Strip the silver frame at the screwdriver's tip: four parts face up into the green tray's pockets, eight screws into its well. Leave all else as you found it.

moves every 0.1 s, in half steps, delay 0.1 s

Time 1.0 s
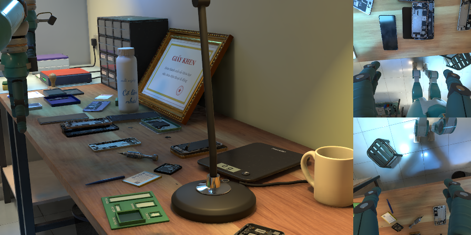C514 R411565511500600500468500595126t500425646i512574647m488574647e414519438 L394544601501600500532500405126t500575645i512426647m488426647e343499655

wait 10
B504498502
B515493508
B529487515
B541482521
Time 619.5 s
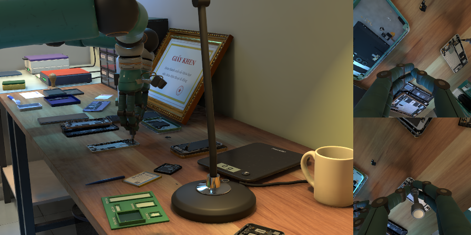C514 R468583558500600500468500405004t500490645i512510646m488512646e470508485 L466587595481595477467472410000t500506645i512496646m488497646e405526629

Ri500489495
hold
hold
hold
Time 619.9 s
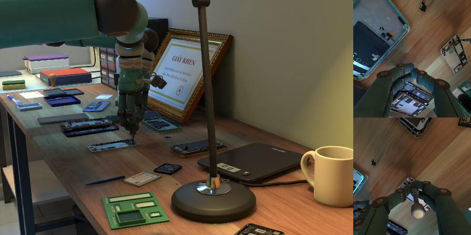C514 R468583558500600500468500405003t500490645i512509646m488512645e470508485 L466587595481595477467472410000t500506645i512496646m488497646e405526629

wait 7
R500502500
R500498500
hold
Rt500519490i500491496m500481491
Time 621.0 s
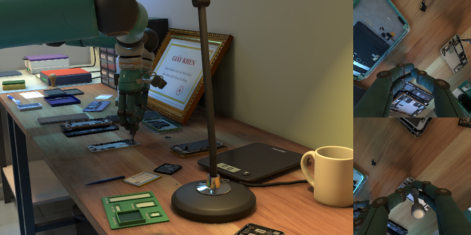C514 R468583558500600500468500405003t500490645i512509646m488512646e470508485 L466587595481595477467472410000t500506645i512496646m488497646e405526629

R502502500t500515493i500495498m500484493
hold
R500504500i500494498
hold
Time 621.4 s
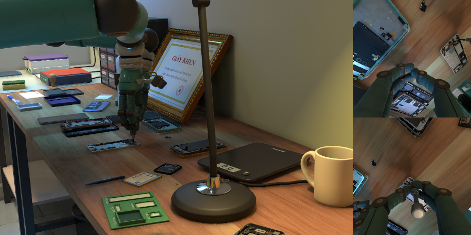C514 R469583558500600500468500405004t500490645i512510646m488513646e470508485 L466587595481595477466472410000t500506645i512496646m488497646e405526629

R500504500t500516492i500493497m500483492
Rt500518490i500491496m500481491
Rt500520489i500489495m500480490
Rt500521488m500479490
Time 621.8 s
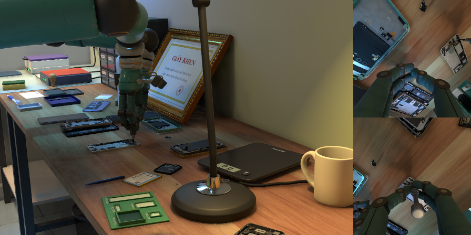C514 R469583558500600500468500405004t500490645i512509646m488512645e470508485 L466587595481595477467472410000t500506645i512496646m488497646e405526629

R500504500t500521489i500489495
hold
hold
hold
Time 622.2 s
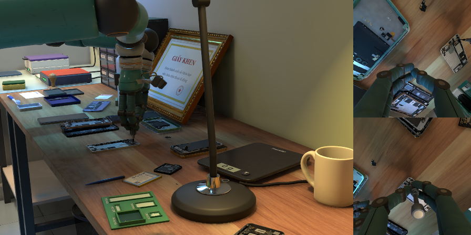C514 R469583558500600500468500405003t500491645i512509646m488513645e470508485 L466587595481595477467472410000t500506645i512496646m488497646e405526629

hold
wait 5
R500502500
R500498500
hold
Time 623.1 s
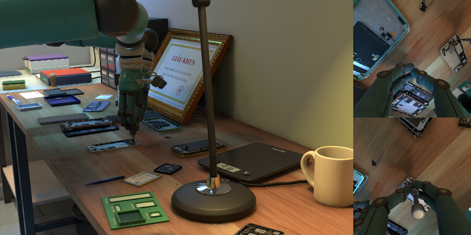C514 R469583558500600500468500405003t500491645i512509646m488512645e470508485 L466587595481595477466472410000t500506645i512496646m488497646e405526629

Rt500518490i500491496m500480491
R500502500t500514493i500494498m500484493
hold
R500504500
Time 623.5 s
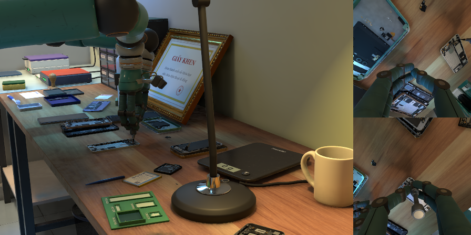C514 R469583558500600500468500405004t500490645i512510646m488513645e470508485 L466587595481595477466472410000t500506645i512496646m488497646e405526629

hold
R500504500t500516492i500493497m500483492
Rt500518491i500491496m500481491
Rt500520489i500489495m500480490
Rt500521489m500479490
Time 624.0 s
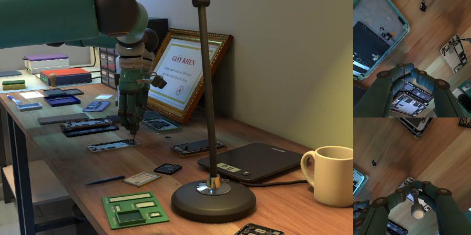C514 R469583558500600500468500405003t500490645i512509646m488512645e470508485 L466587595481595477467472410000t500506645i512496646m488497646e405526629

hold
hold
hold
hold
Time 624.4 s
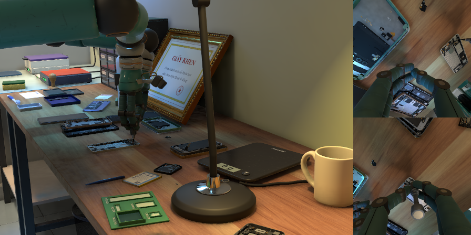C514 R469583558500600500468500405003t500490645i512509646m488512645e470508485 L466587595481595477467472410000t500506645i512496646m488497646e405526629

hold
hold
hold
hold
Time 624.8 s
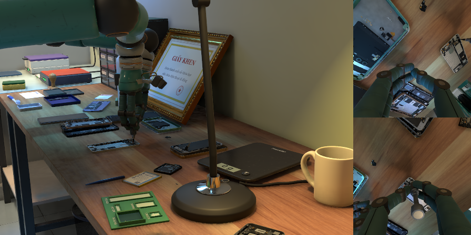C514 R469583558500600500468500405003t500490645i512509646m488512645e470508485 L466587595481595477466472410000t500506645i512496646m488497646e405526629

hold
hold
hold
R500502500
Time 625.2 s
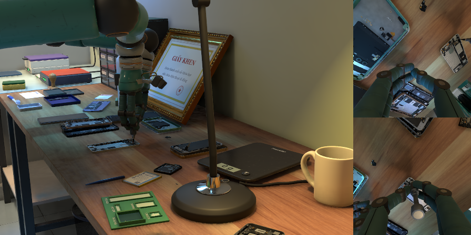C514 R469583558500600500468500405003t500490645i512509646m488512645e470508485 L466587595481595477466472410000t500506645i512496646m488497646e405526629

R500500500
R500498500
R500496500t500519490i500491496m500481491
R500492500t500515493i500494498m500484493
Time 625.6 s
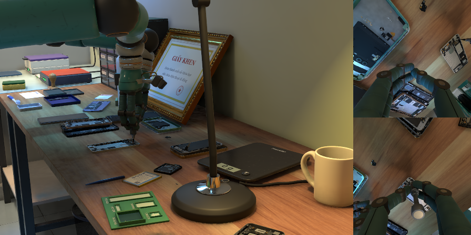C514 R469583558500600500468500405003t500490645i512509646m488512645e470508485 L466587595481595477467472410000t500506645i512496646m488497646e405526629

R500488500
R500486500500506500500
R500490498500542500500t500515493e498486502
R500496498500580500500e498486502
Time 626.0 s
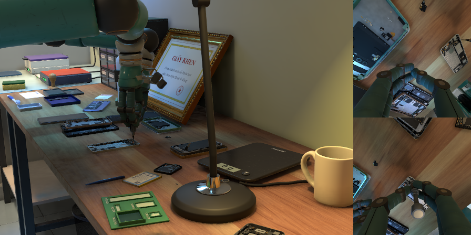C514 R469580558500600500456500410004t500490645i512510646m488512645e470506485 L466587595481595477467472410000t500506645i512496646m488497646e405526629

R499500496500600500500
R499502496500604500500t500517492i500492497m500482492
R499500496500604500500t500519490i500490496m500481491
R497500496500602500500t500521488i500488495m500479490e498492502
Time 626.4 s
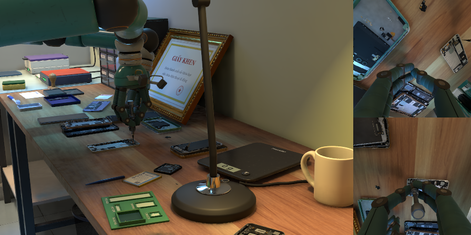C514 R468580557500600500407500464004t500490645i512509646m488512645e470505484 L466587595481595477467472410000t500506645i512496646m488497646e405526629

R498500498500602500500
R498500498500604500500i500489495
R498502498500604500500t500521489e500496500
R498498500502604500500
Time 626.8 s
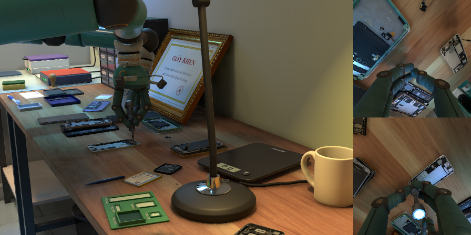C514 R468580556500600499407500538003t500491645i512509646m488512645e469504484 L466588595481595477467472410000t500506645i512496646m488497646e405526628

R496498501502604500500e498488502
R496498501500602500500
R496500501500602500500
R496502501500604500500
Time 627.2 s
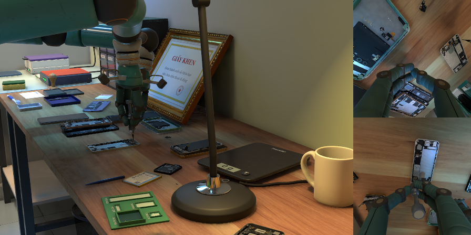C514 R467580557500600500459501591003t500491645i512509646m488512645e469502485 L466587595481595477466472410000t500506645i512496646m488497646e405526628

R498500502502604500500e498490502
R499500504502596500500
R498500502500560500500
R498500500500522500500
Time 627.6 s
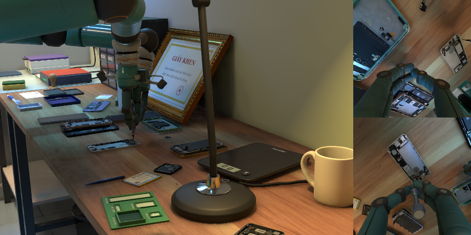C514 R467580557500600500519500598003t500491645i512509646m488512645e469501485 L466587595481595477466472410000t500506645i512496646m488497646e405526628

Rt500518491i500491496m500481491
Rt500514493i500494497m500484493
hold
hold
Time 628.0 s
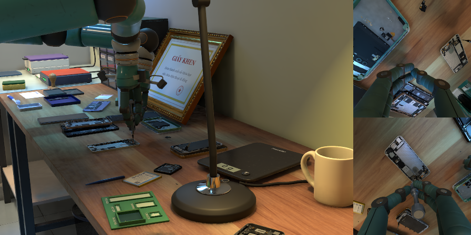C514 R467580557500600500523500597004t500490645i512510646m488513645e469501485 L466587595481595477466472410000t500506645i512496646m488497646e405526629

hold
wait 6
R500500502500544500500
R501500504500588500500
R501500504502604500500t500516492i500493497m500483492e499492504
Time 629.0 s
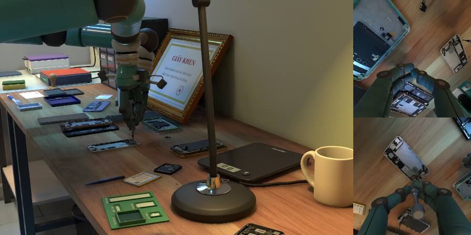C514 R467580557500600500543500590004t500490645i512510646m488513645e469501486 L466587595481595477467472410000t500506645i512496646m488497646e405526629

R501498504502604500500t500518491i500491497m500481492
R500498502500606502500t500520490i500489496m500480491e497488507
R501498504500606502500t500521489i500488495m500479490
R503500504502604500500
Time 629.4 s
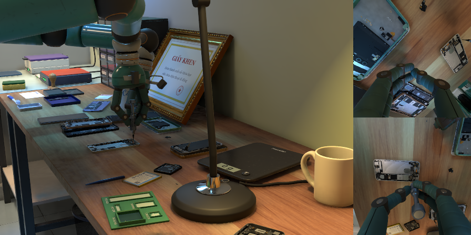C514 R467580558500600500594500535003t500490645i512509646m488513646e468499487 L466587595481595477466472410000t500506645i512496646m488497646e405525628

R504504501502604500500
R504500501500606500500e497486507
R504498499500606500500
R502498500500604500500
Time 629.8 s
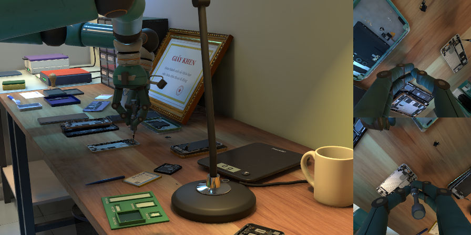C514 R468580558500600500591500459003t500491645i512509646m488513646e468497488 L466588595481595477467472410000t500506645i512496646m488497646e405526628

R504500499502598500500
R502506500500564500500
R502510500
R500512500t500518491i500490496m500480491
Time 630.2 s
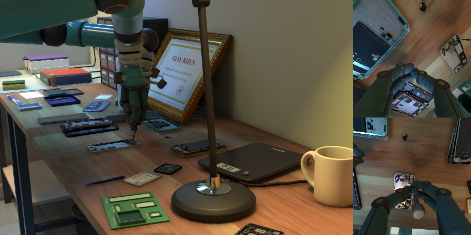C514 R468581558500600500555500417003t500491645i512509646m488513646e468497488 L466587595481595477466472410000t500506645i512496646m488497646e405526628

R500510500t500514494i500494498m500484493
R500506500
R500504500t500515493
R500504500
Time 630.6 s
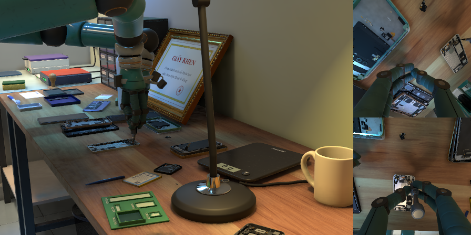C514 R468583558500600500555500417004t500490645i512510646m488513646e468498488 L466587595481595477467472410000t500506645i512496646m488497646e405526628

R500504500
Rt500516492i500492496m500483492
Rt500518491i500491496m500481492
Rt500520489i500489495m500480490
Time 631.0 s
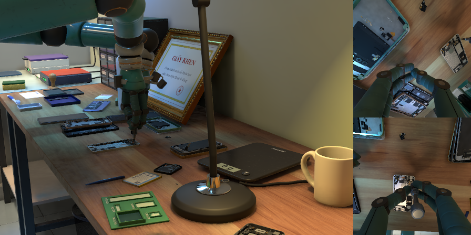C514 R468583558500600500555500417004t500490645i512509646m488512645e468498488 L466587595481595477466472410000t500506645i512496646m488497646e405526628

Rt500521488m500479490
Ri500489495
Rt500521489
hold
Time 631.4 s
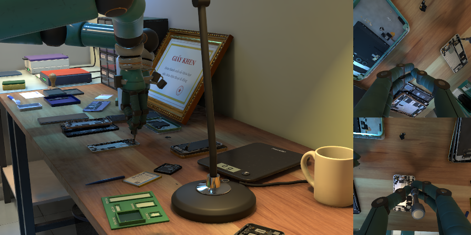C514 R468583558500600500555500417003t500491645i512509646m488513645e468498488 L466587595481595477466472410000t500506645i512496646m488497646e405526628

hold
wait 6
R500498500
R500494500
Rt500518491i500490496m500481491
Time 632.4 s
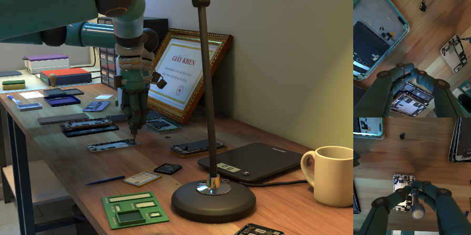C514 R468583558500600500555500417003t500491645i512509646m488513645e468498488 L466587595481595477467472410000t500506645i512496646m488497646e405526628

Rt500514493i500494497m500484493
R498498500
hold
R500502500
R500504500
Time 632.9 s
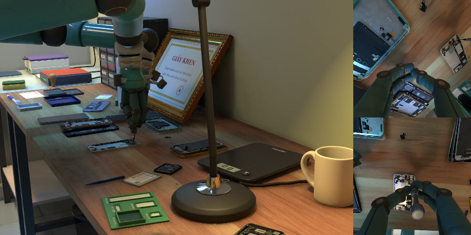C514 R468582558500600500555500417004t500490645i512510646m488513645e468498488 L466587595481595477466472410000t500506645i512496646m488497646e405526628

R500504500
R500504500
R500504500
R500504500
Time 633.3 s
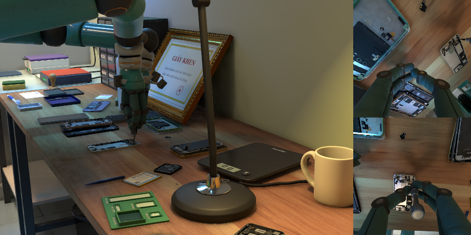C514 R468583558500600500555500417004t500490645i512510646m488513645e468498488 L466587595481595477467472410000t500506645i512496646m488497646e405526628

hold
Rt500516492i500493497m500483492
Rt500518491i500491497m500481492
Rt500520490i500489496m500480491
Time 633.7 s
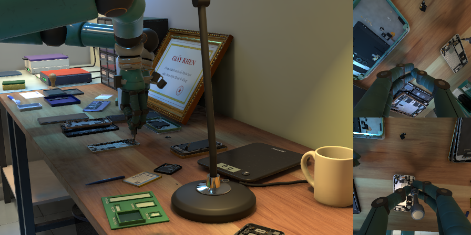C514 R468583558500600500555500417004t500490645i512510646m488513645e468498488 L466587595481595477467472410000t500506645i512496646m488497646e405526628

Rt500521489i500488495m500479490
hold
hold
hold
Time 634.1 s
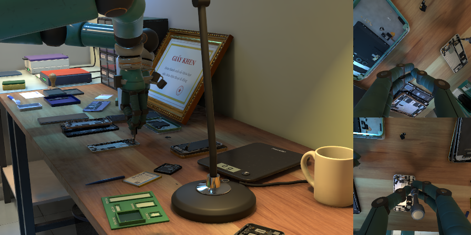C514 R468583558500600500555500417003t500491645i512509646m488512645e468498488 L466587595481595477467472410000t500506645i512496646m488497646e405526628

hold
hold
hold
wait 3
R500500500
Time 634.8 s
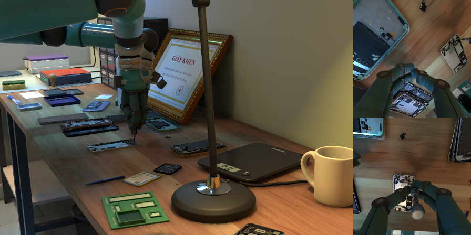C514 R468583558500600500555500417003t500491645i512509646m488512645e468498488 L466587595481595477466472410000t500506645i512496646m488497646e405526628

R500498498
Rt500518490i500491496m500481491e498492502
R498498500t500514493i500494498m500484493
R498500502
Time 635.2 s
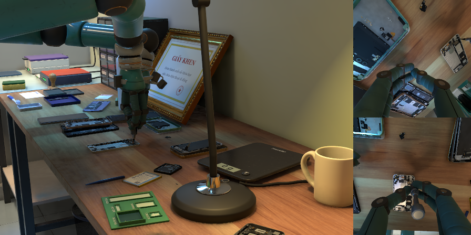C514 R468583558500600500555500417004t500490645i512509646m488513645e468498488 L466587595481595477467472410000t500506645i512496646m488497646e405526628

R500502500
R500504500
R500504500
hold
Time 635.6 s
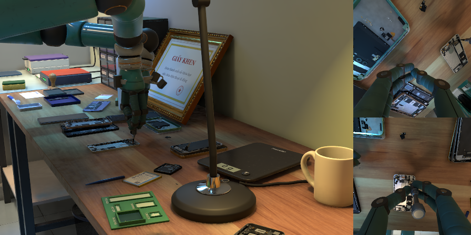C514 R468583558500600500555500417004t500490645i512510646m488513645e468498489 L466587595481595477466472410000t500506645i512496646m488497646e405526628

Rt500517492i500491497m500482492
Rt500519490i500490495m500481491
Rt500521489i500488495m500479490
hold
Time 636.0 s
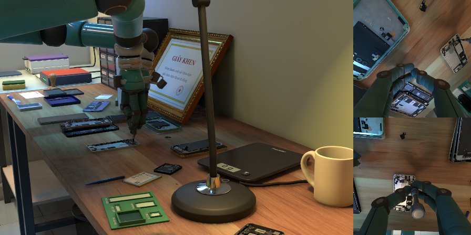C514 R468583558500600500555500417003t500490645i512509646m488512645e468498489 L466587595481595477467472410000t500506645i512496646m488497646e405526628

hold
hold
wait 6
R500504498500496500500
R500504498500472500500
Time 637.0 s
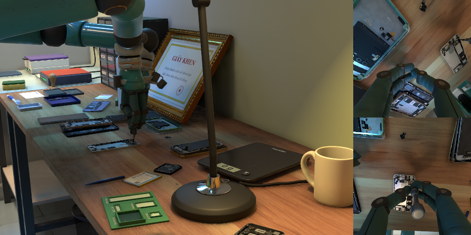C514 R468583558500600500555500417003t500490645i512509646m488512645e468498489 L466587595481595477466472410000t500506645i512496646m488497646e405526628

R498504500500442500500
R498504500500418500500
R498504498500404500500e502508498
R498504498498398500500
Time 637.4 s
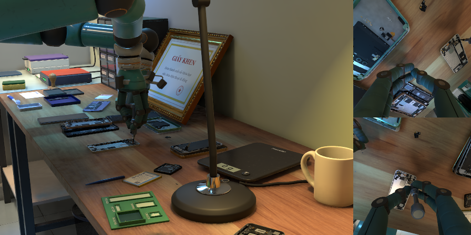C514 R467583559500600500586500450003t500490645i512509646m488512645e468499488 L466587595481595477467472410000t500506645i512496646m488497646e405526628

R498504498498396498500
R497504496500396500500e502506498
R497504496500396500500
R499504496500396500500
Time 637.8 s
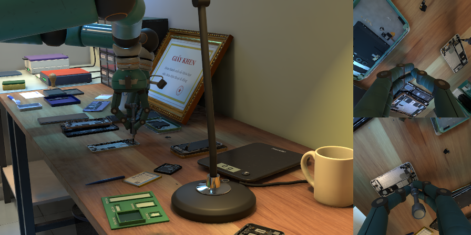C514 R467583558500600500597500523003t500490645i512509646m488512645e469500487 L466588595481595477466472410000t500506645i512496646m488497646e405526629

R499504496498404500500
R500504498498438500500e500504502
hold
hold
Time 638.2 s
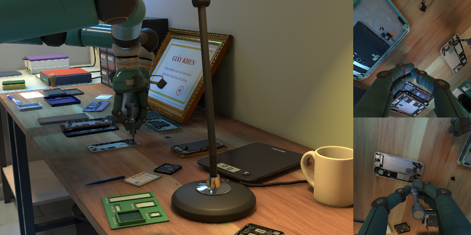C514 R466583558500600500572500570003t500490645i512509646m488512645e469502487 L466587595481595477467472410000t500506645i512496646m488497646e405526629

R502504498
hold
hold
hold
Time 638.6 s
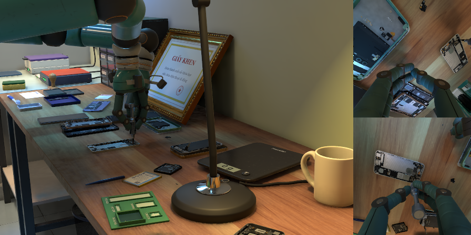C514 R466583558500600500571500571003t500490645i512509646m488512645e469501487 L466587595481595477467472410000t500506645i512496646m488497646e405526628

hold
hold
hold
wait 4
R502504498500470500500
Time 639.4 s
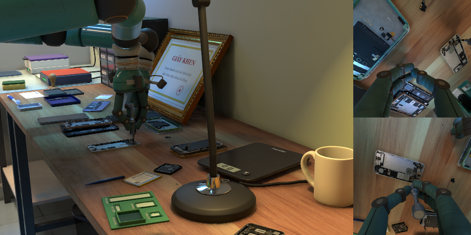C514 R466583558500600500571500571003t500490645i512509646m488512645e469501487 L466587595481595477466472410000t500506645i512496646m488497646e405526628

R502504498500438500500
R501504496500414500500e501506496
R501504496500402500500
R502504498500398500500e501506496
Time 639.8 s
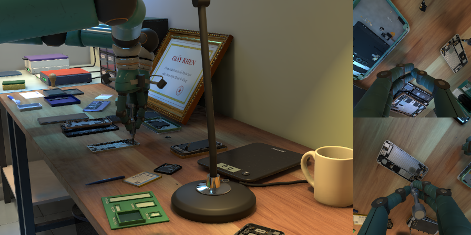C514 R467583557500600500539500592003t500490645i512509646m488512645e469502486 L466587595481595477467472410000t500506645i512496646m488497646e405526628

R502504498498396500500
R504504497498394498500e500504502
R504504497500394500500
R502504498500394500500
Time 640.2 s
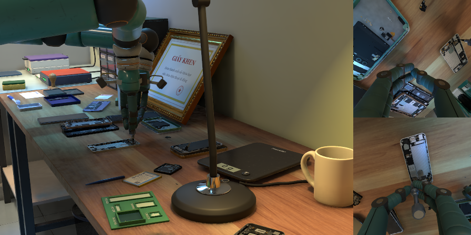C514 R467583557500600500456500590003t500490645i512509646m488512645e469503485 L466587595481595477466472410000t500506645i512496646m488497646e405526628

R502504498498402500500e500502502
R502504500498438500500
R502504500500476500500
hold
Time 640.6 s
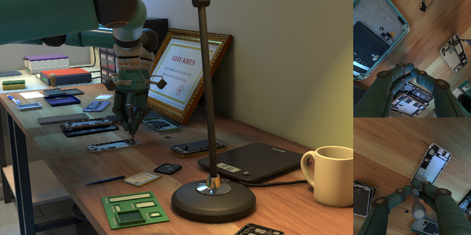C514 R467583557500600500416500554003t500490645i512509646m488512645e469504485 L466587595481595477466472410000t500506645i512496646m488497646e405526628

hold
hold
hold
hold
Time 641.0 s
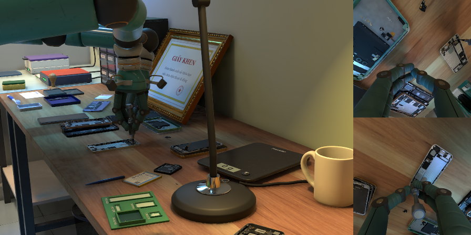C514 R468583557500600500415500552003t500490645i512509646m488512645e469504485 L466587595481595477466472410000t500506645i512496646m488497646e405526629

hold
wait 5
R500502500
R500498500
R500494500
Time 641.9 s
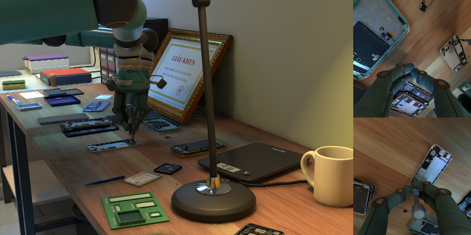C514 R468583557500600500415500552003t500490645i512509646m488512645e469504485 L466587595481595477466472410000t500506645i512496646m488497646e405526629

Rt500519491i500490496m500481492
Rt500514493i500494497m500484493
hold
hold
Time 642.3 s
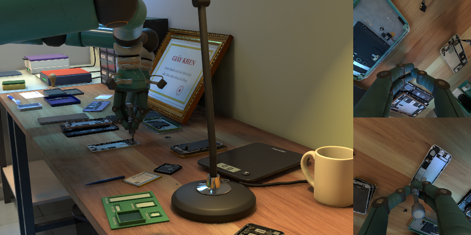C514 R468582557500600500415500552004t500490645i512509646m488513646e469503485 L466587595481595477466472410000t500506645i512496646m488497646e405526629

R500502498i500493497
hold
R500504500
R500504500
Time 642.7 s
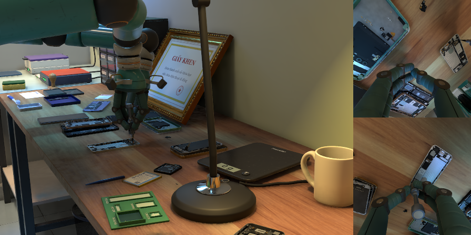C514 R467583556500600500415500552004t500490645i512510646m488513646e469503484 L466587595481595477466472410000t500506645i512496646m488497646e405526629

R500504500
R500504500
hold
hold
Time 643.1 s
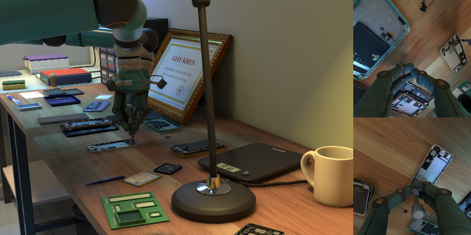C514 R467583556500600500415500552004t500490645i512510646m488513646e469504485 L466587595481595477467472410000t500506645i512496646m488497646e405526629

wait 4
Rt500516493i500492497m500483493
Rt500517492i500491497m500482492
Rt500519490i500490496m500481491
Rt500521489i500488495m500479490
hold
hold
R500498500
R500494500
R500492500t500517491i500491496m500482492
